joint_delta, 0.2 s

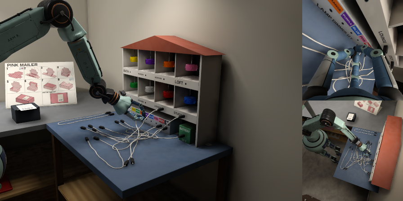R joints -9 47 102 38 -32 40, 666 25 70, 76 -20 -61, 7 -92 40, 10, tips 0 -4 144, 14 8 147, -8 17 146. Torso joints 288. Base. Camera -17 -975 454, 58 78 -24, 80 -59 1

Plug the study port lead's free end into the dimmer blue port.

R493547447487506504498t500514491i500500500m513476487 B500500500
